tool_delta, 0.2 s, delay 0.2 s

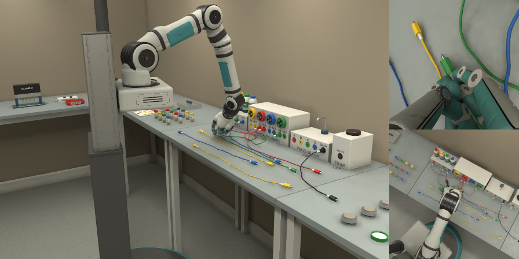R 103 553 1884, -31 77 57, 36 64 -67, 20, tips 0 30 92, 9 -3 148, -4 -9 129, 7 -13 111, -9 -3 148. Base. Camera 578, -1 27 96, 100 3 0

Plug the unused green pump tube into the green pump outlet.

R475501506500501501504t500497507i496501498m495497494r503498493l504500498 B500500500
